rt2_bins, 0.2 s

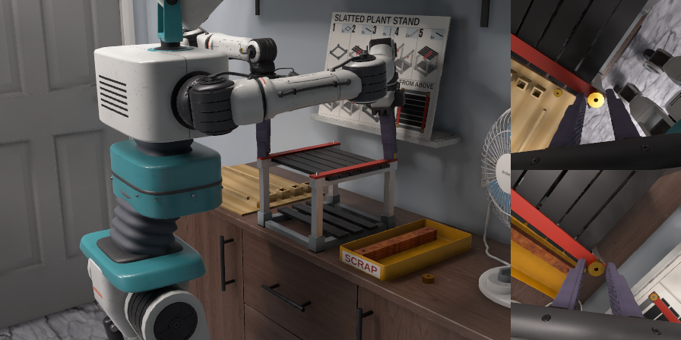R 614 -104 213, 16 1 -99, 78 61 14, 34. L 363 102 209, 0 0 -100, -69 -72 0, 34. Base. Camera -528 -1361 642, 49 83 -27, 86 -51 -2

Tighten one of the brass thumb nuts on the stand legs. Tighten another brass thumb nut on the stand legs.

0 128 128 128 117 130 201 174 128 128 128 128 128 206 175 128 128 128
